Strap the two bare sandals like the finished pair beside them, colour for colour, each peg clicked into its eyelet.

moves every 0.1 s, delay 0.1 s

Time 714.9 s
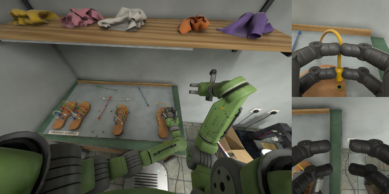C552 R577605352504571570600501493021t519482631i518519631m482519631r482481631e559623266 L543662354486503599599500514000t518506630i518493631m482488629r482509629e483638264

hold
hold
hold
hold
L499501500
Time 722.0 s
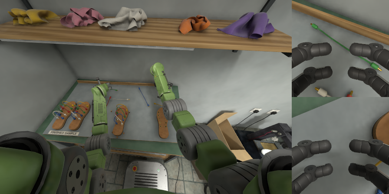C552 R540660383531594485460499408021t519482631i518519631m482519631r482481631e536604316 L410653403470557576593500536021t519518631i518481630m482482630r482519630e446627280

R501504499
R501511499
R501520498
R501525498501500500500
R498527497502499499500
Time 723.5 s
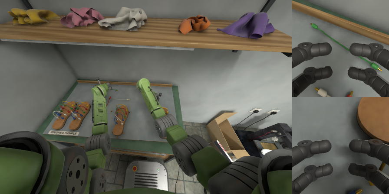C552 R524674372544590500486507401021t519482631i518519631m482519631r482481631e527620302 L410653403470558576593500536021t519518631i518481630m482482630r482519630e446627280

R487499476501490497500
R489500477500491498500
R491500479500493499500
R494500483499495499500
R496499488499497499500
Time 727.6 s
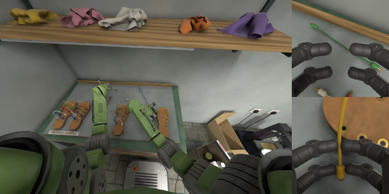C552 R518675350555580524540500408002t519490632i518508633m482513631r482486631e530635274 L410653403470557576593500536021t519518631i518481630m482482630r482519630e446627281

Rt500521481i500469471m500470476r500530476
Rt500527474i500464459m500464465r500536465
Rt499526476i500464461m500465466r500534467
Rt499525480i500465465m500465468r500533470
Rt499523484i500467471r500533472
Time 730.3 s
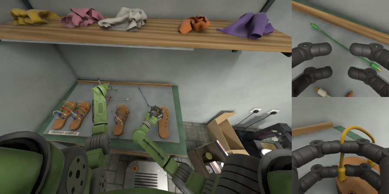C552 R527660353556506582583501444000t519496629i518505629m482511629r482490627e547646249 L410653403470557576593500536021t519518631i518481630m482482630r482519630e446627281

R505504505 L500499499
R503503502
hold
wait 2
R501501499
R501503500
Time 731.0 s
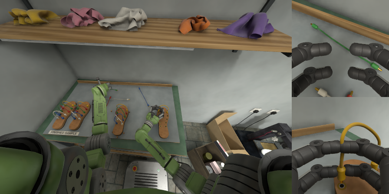C552 R529662356554503584584500446000t519496629i518505629m482511629r482490627e548646249 L410653403470557576593500536021t519518631i518481630m482482630r482519630e446627281

R502506500
R502508500
R501510500
R501511499
R501513498499501500500
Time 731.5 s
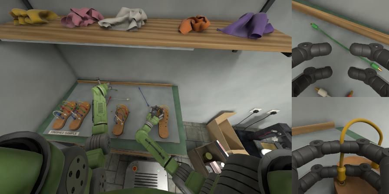C552 R529665356554503584584500446000t519496629i518505629m482511629r482491627e547647249 L410653403470557576593500536021t519518631i518481630m482482630r482519630e446627281

R501513499
R501513499
R501511499
R502511499
hold
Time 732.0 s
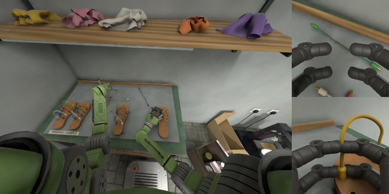C551 R529667357555503584584500445000t519496629i518505629m482511629r482491627e546647251 L410653404470557576593500536021t519518631i518481630m482482630r482519630e446627282

hold
R502505499t500520482i500469470m500467472r500530476
R502500499t500508492i500483487m500480487r500517490
R502500500500500499500t500492500i500505499m500499499r500498501
Rt499487502i500514502m500507501r500491503
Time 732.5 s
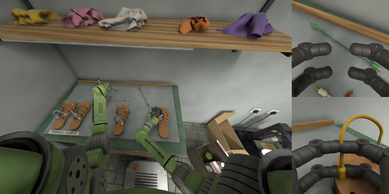C552 R529667356555504583584499445000t519494628i518504628m482511629r482490627e547647250 L410653404470557576593500536021t519518631i518481630m482482630r482519630e446627282

Rt500486503i500518503m500508501r500490503
Rt499491502i500517503m500508501r500490503
Rt500497501i500507501m500504501r500496502
Rt500501500i500501500m500500501
R500499498i500497500m500499500r500501500 L501499499
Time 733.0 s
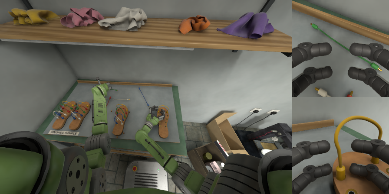C552 R529667356555503584584499445025t518480631i518522631m482520630r482480631e547647250 L410653403470557576593500536021t519518631i518481630m482482630r482519630e446627281

R498498495 L503500502499497498500
R496497492r500501499 L506502505497493496500
R493493487 L513504512495487492500
R490488483 L519506517493481489500
R489480482 L523508521493478488500
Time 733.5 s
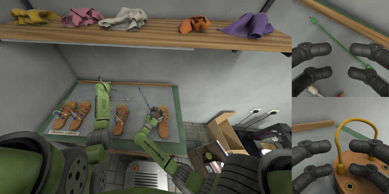C552 R527665352555503584584499445021t519482631i518519631m482519630r482481630e548647249 L413655407466564569587494548021t519518631i518481630m482482630r482519630e447625286

R491473485499501501500 L524510522493477489500
R497463493496501504500 L524514521493477490500
R504455503493502507500 L522516518493477491500
R513450516491503509500 L517515512495482493500
R519450527488503511500 L511510507497488495500
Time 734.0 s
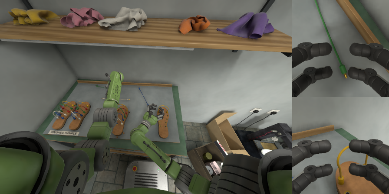C552 R525648349556514582583500444021t519482631i518519631m482519630r482481630e549645247 L424663417455578544559489580021t519518631i518481630m482482630r482519630e452612310

R523455533487503512500 L505505502
R525462535488503512500 L501500500500498499500
R527469538488503512500
R529476541487504512500
R532483545486504512500
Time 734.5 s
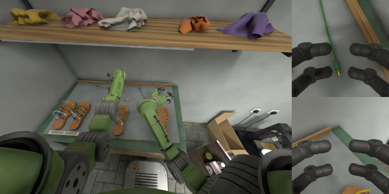C552 R537629367554543573579504439021t519482631i518519631m482519630r482481630e541638261 L426665418455580539552489585021t519518631i518481630m482482630r482519630e454607317

R534488548486504513500
R536494550485504513500
R536500551485505513500
R535508549484505513500
R532514545485505513500
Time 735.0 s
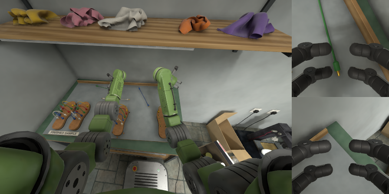C552 R554626392547571553573504431021t519482631i518519631m482519630r482481630e540622290 L426665418455580539552489584021t519518631i518481630m482482630r482519630e454608316

R529519540485505513500
R526522535486505512500
R520520525489504510500
R513516516492503507500
R506509506496502504500
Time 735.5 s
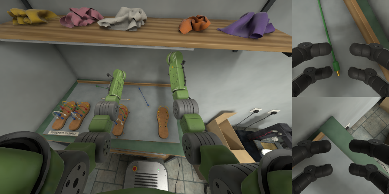C552 R567636410534589530566500425021t519482631i518519631m482519630r482481630e548601314 L426665417455580539552489584021t519518631i518481630m482482630r482519630e454608315

R502504500
hold
R500500498500500500500
hold
hold
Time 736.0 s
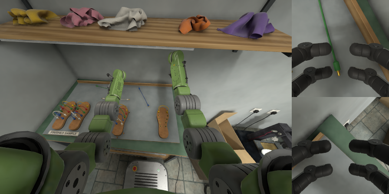C552 R568638411532591528565500424021t519482631i518519631m482519630r482481630e550598318 L426665418455580539552489584021t519518631i518481630m482482630r482519630e454608316

hold
hold
R500499497
L499498497
hold
R500499498
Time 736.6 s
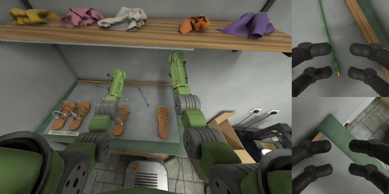C552 R568638411532591527565500424021t519482631i518519631m482519630r482481630e550598318 L426665417455580539552489584021t519518631i518481630m482482630r482519630e454608315

hold
hold
L500503499
L499508500
L498516500500499500500
L497520501500498500500
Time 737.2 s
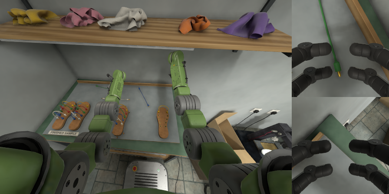C552 R568638411532591527565500424021t519482631i518519631m482519630r482481630e550598318 L425667418455580539552489584021t519518631i518481630m482482630r482519630e453608316

L498522501
L498519500501499500500
L499513498
L500507498
hold
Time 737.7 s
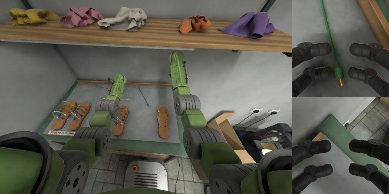C552 R568638411532591527565500424021t519482631i518519631m482519630r482481630e550598317 L424677418454580538550489586021t519518631i518481630m482482630r482519630e453608319

hold
hold
Lt500498500i500502500m500502501r500498500
Lt500496500i500505500m500504501r500495500
Lt500496500
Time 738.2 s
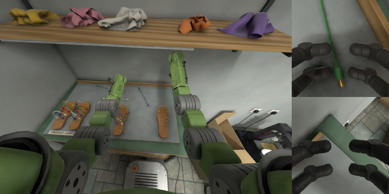C552 R568638411532591528565500424021t519482631i518519631m482519630r482481630e550598318 L424677419454580538550489586021t519518631i518481630m482481630r482518630e453608320

Lt500496500i500505500m500505500r500495500
Lt500497500i500505500m500505500r500495500
Lt500497500i500505500m500505500r500495500
Lt500497500i500505500r500495500
Lt500497500i500505500m500500501r500501500
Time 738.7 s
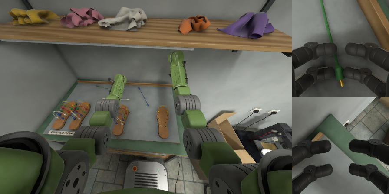C552 R568638411532591527565500424021t519482631i518519631m482519630r482481630e550598318 L424677419454580538551489586008t519513631i518489630m482485630r482512631e453608320

Lt500496500i500505500r500501500
Lt500496500i500505500
Lt500496500i500503500
Lt500496500
Lt500500498i500502498m500503499r500497498
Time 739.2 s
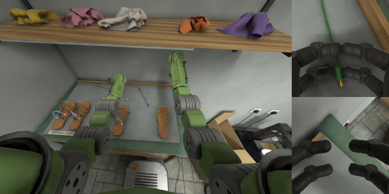C552 R568638411532591527565500424021t519482631i518519631m482519630r482481630e550598318 L424677419454580538550488586000t519508631i518494631m482485630r482512631e453608320

Lt500500498i500503498r500496498
Lt500499498i500505497m500504498r500495498
Li500504498m500504499
hold
hold
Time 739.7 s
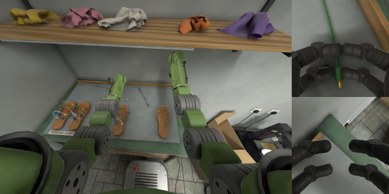C552 R568638411532591527565500424021t519482631i518519631m482519630r482481630e550598318 L424677419454580538550488586000t519508630i518495630m482485630r482510630e453608320

hold
L503498497
L506494497
L514488496499501500500
L523484494
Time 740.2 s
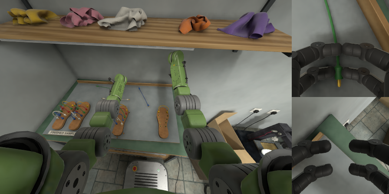C552 R568638411532591527565500424021t519482631i518519631m482519630r482481630e550598318 L426676418454580538551489586000t519508630i518495630m482486631r482509630e454608318

L533487491498502500500i500503499
L538492489498503501500
L540496487497503501500
L541498486497504500500
L542498483497505500500t500499499
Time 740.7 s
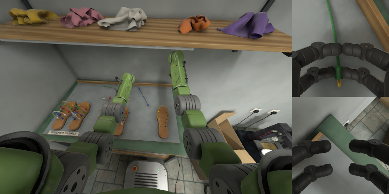C552 R568638411532591527565500424021t519482631i518519631m482519630r482481630e549598318 L443672414455581537554492584000t519508630i518495630m482486631r482510630e461610315

L541499479496505500500i500502498
L539500476496506500500
L536500476497506500500
L532502473497506500500
L528502472497505500500
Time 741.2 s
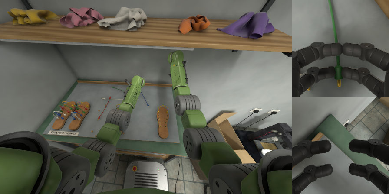C552 R568638411532591527565500424021t519482631i518519631m482519630r482481630e549598318 L464672403459583537563497578000t519508630i518495630m482486630r482510630e468613306

L524504470497505500500
L521505470498505500500
L518506472499504500500
L516506474499503500500
L514508478499503500500
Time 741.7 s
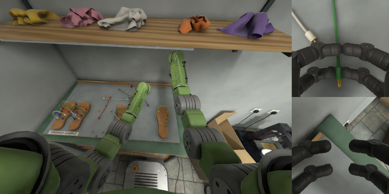C552 R568638411532591527565500424021t519482631i518519631m482519630r482481630e549598318 L476674389462584538569499572000t519508630i518495630m482486630r482510630e470619294

L510509483499502500500
L506508490
L502505495
hold
hold
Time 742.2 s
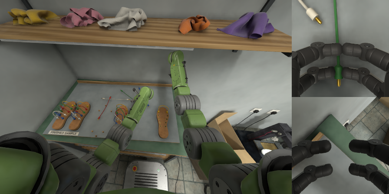C552 R568638411532591527565500424021t519482631i518519631m482519630r482481630e549598318 L479678383463585538571500570000t519508630i518495630m482486630r482510630e471622289

L500502498
hold
Li500502499r500498499
Lt500502500i500498500m500502499r500501500
Lt500507501i500491501m500498500r500505501
